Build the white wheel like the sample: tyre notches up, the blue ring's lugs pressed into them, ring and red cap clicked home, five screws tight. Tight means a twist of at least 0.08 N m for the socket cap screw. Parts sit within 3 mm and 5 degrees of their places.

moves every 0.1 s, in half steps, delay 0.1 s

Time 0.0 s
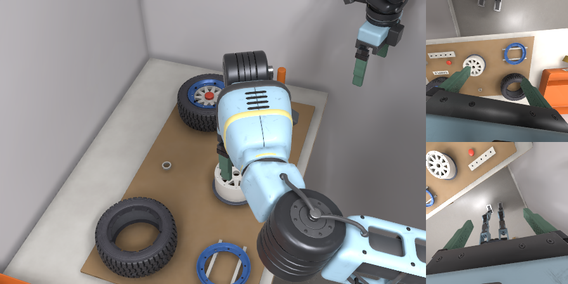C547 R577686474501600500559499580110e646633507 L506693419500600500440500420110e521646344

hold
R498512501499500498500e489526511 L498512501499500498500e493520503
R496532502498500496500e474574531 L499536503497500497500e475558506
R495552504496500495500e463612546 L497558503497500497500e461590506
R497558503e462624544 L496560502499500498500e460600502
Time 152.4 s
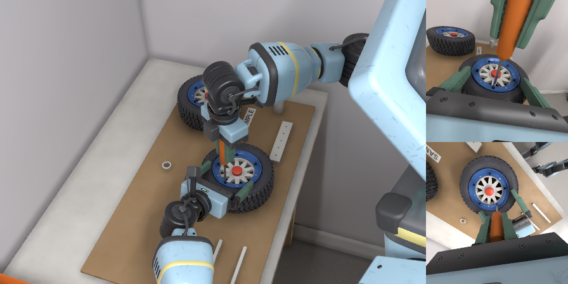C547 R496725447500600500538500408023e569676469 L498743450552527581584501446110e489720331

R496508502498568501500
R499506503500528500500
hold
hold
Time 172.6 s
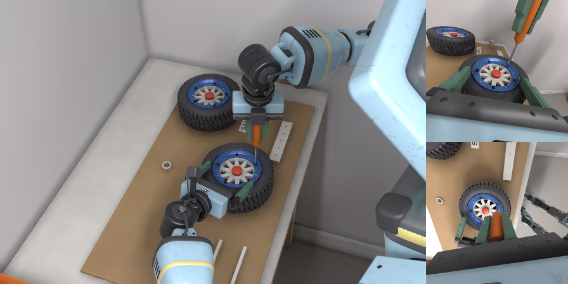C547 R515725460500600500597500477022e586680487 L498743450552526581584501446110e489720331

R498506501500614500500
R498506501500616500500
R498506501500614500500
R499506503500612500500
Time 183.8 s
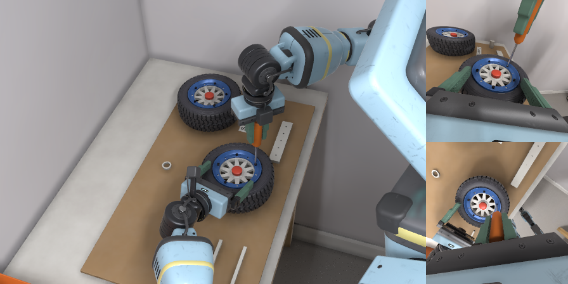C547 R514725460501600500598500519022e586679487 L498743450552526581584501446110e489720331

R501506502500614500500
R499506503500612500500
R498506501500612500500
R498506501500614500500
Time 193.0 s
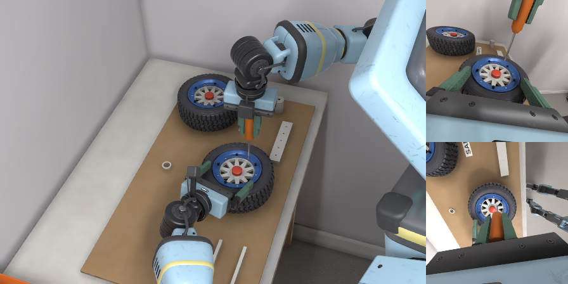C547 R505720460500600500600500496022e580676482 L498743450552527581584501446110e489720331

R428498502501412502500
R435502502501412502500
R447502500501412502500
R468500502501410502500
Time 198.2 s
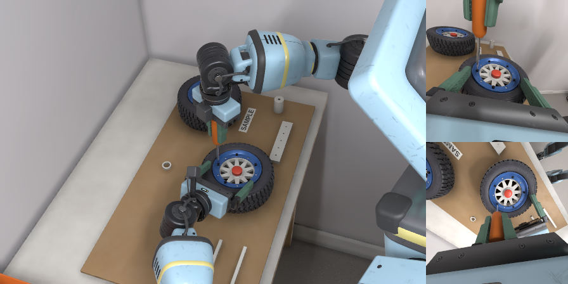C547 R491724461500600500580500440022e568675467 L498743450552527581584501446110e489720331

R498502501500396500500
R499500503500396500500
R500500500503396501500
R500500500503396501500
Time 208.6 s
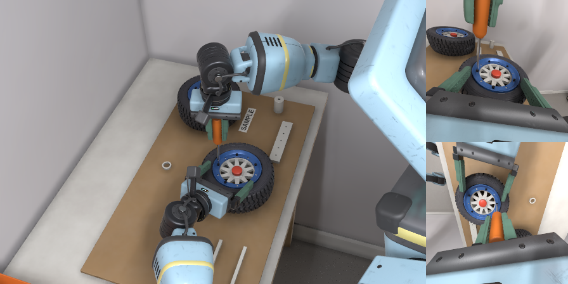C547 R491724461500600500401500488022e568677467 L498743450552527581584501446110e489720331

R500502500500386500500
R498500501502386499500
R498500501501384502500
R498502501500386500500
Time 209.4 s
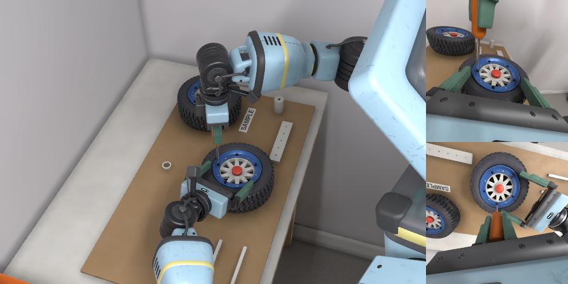C547 R491724460499600500530500405022e568676467 L498743450552527581584501446110e489720331

R499500503502384499500
R498500501500386500500
R500502500500386500500
R500502500500386500500
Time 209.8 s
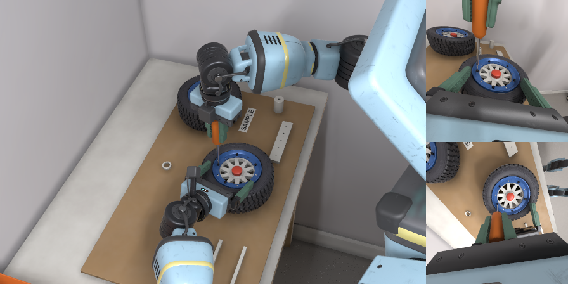C547 R491724461500600500592500462022e568675467 L498743450552527581584501446110e489720331

R500500500500384500500
R500500500500384500500
R500502500501386502500
R498502501501386502500
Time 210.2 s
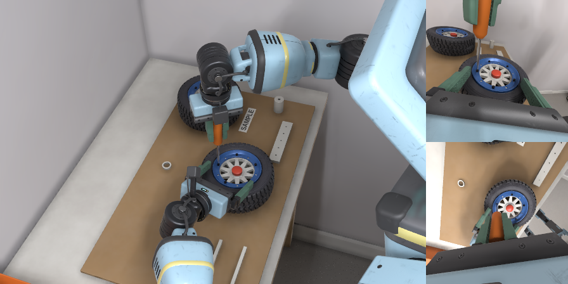C547 R491724461500600500588500547022e568675468 L498743450552526581584501446110e489720331

R498500501502384499500
R500502500502396499500
R500508500500438500500
R499514503500492500500
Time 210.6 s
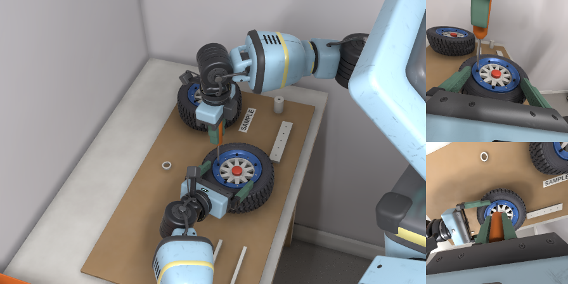C547 R491725460500600500528500596022e568675467 L498743450552526581584501446110e489720331

R499512503500550500500
R500506500500592500500
R498506501499608498500
R498506501499614498500e499512498
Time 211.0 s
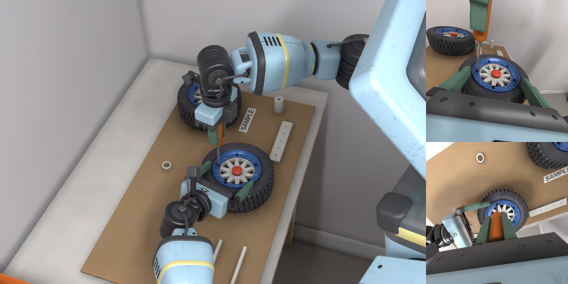C547 R491726460500600500566500575022e568675467 L498743450552527581584501446110e489720331

R498506501500616500500
R499506503500618500500
R499506503498618501500
R498506501500618500500
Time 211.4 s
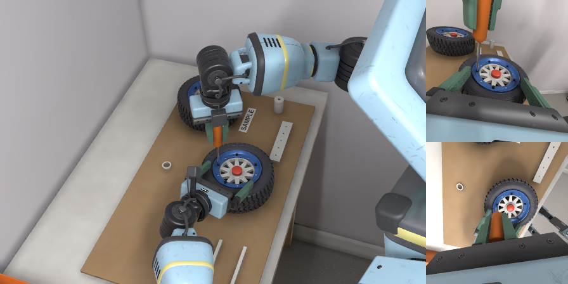C547 R491726460500600500600500497022e568677467 L498743450552526581584501446110e489720331

R498506501500618500500
R499506503500620500500
R499506503500618500500
R499506503500616500500
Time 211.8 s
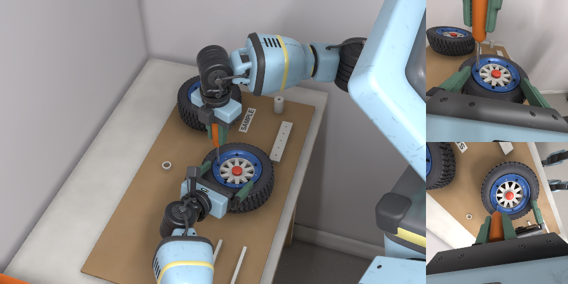C547 R491726461500600500552500414022e568677467 L498743450552526581584501446110e489720331

R499506503500614500500
R499506503500612500500
R499506503500614500500
R499506503500614500500
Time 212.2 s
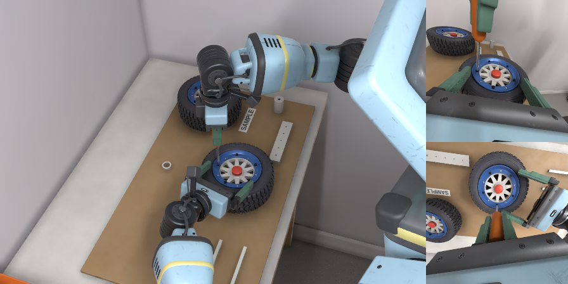C547 R491726461500600500470500405022e568678467 L498743450552526581584501446110e489720331

R499506503499614498500
R499506503499614498500
R500506500500614500500
R500506500500614500500e502514499
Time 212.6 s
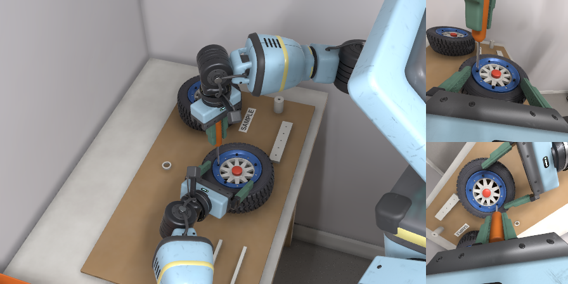C547 R491726461500600499413500451022e568678467 L498743450552526581584501446110e489720331

R501506502499612498500
R499506503499614498500
R500506500499614498500
R500506500499616498500
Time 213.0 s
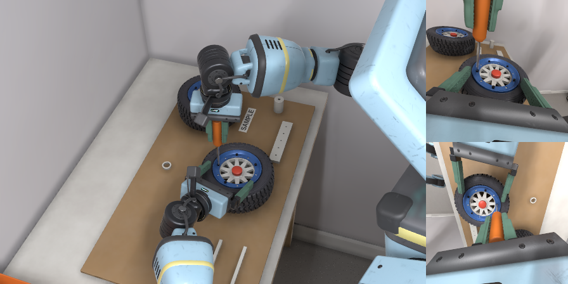C547 R491726461500600499406500534022e568680467 L498743450552527581584501446110e489720331

R500506500499598498500
R500506500500554500500
R500506500500518500500
R499506503
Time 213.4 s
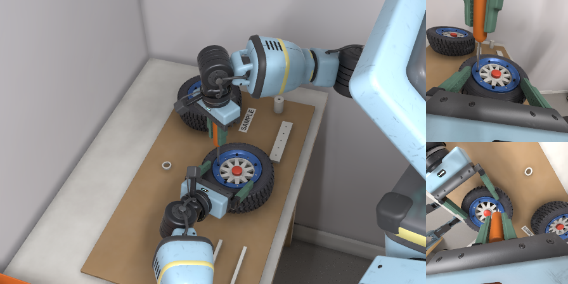C547 R492726460499600500438500578022e568681467 L498743450552526581584501446110e489720331

hold
hold
R500498500502488499500
R500492500502472499500
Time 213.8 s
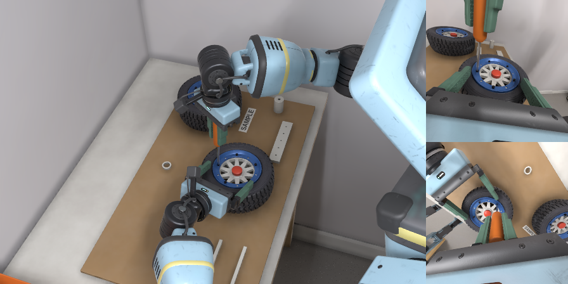C547 R491726461500600500438500578022e568680467 L498743450552526581584501446110e489720331

R499490503500438500500
R499494503500402500500
R498500501500388500500
R498502501500386500500
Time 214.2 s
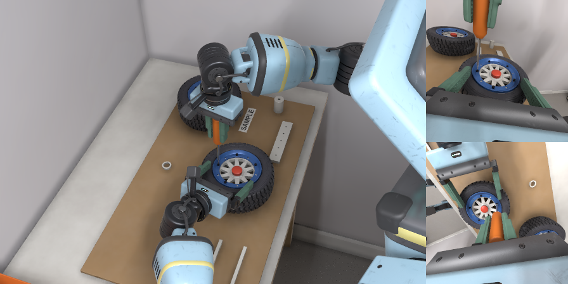C547 R491724461500600500403500523022e568679467 L498743450552527581584501446110e489720331

R498502501503384501500
R500500500501386502500
R500500500500386500500
R498500501502386499500
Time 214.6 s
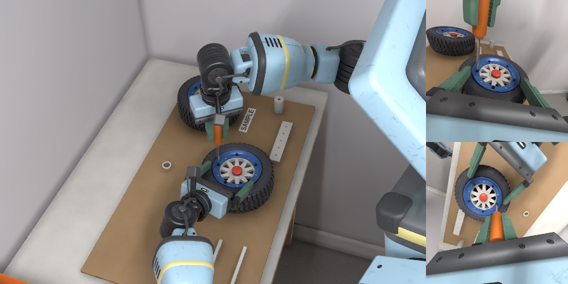C547 R491724461500600500414500448022e568678467 L498743450552527581584501446110e489720331

R497500499500386500500
R498500501500384500500
R499502503501386502500
R500502500501386502500
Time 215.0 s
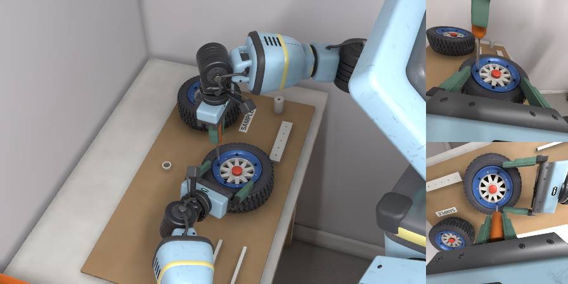C547 R491724461500600500496500400022e568677467 L498743450552527581584501446110e489720331

R500502500500386500500
R498500501500384500500
R497500499500384500500
R500500500503386501500
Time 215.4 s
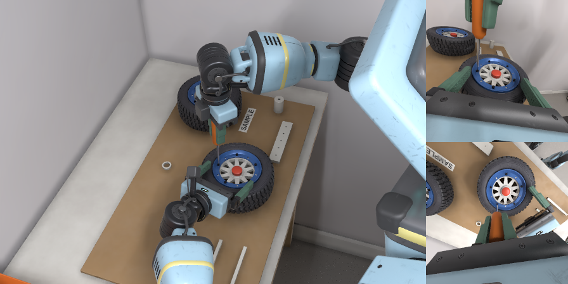C547 R491724461500600499566500425022e568676467 L498743450552527581584501446110e489720331

R500500500503386501500
R500500500500384500500
R500502500500384500500
R500502500500386500500
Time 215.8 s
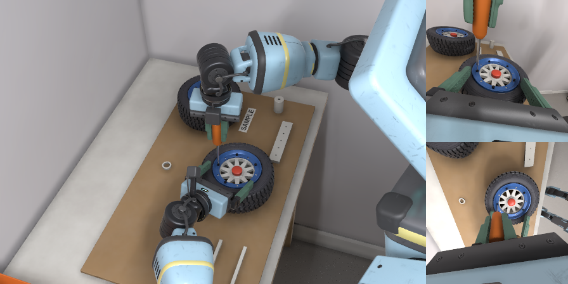C547 R491724460500600500600500503022e568675467 L498743450552527581584501446110e489720331

R499500503502384499500
R499500503502386499500
R500502500500384500500
R500502500500392500500
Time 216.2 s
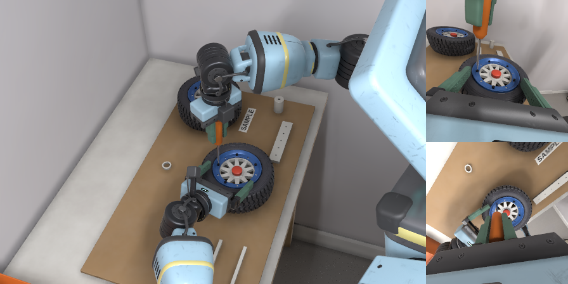C547 R491725461500600500553500585022e568675467 L498743450552526581584501446110e489720331

R500508500500432500500
R498514501500486500500
R498512501500544500500
R500506500500590500500
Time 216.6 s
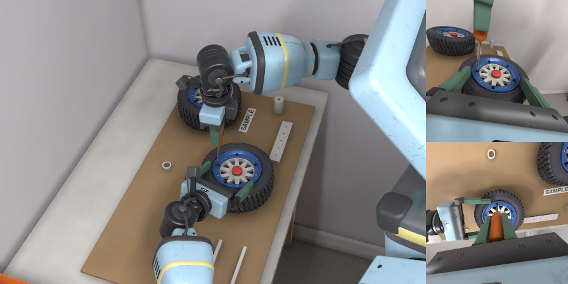C547 R491726461500600500532500595022e568675467 L498743450552527581584501446110e489720331

R498506501500608500500
R498506501499612498500
R498506501499616498500
R499506503500618500500e502514504
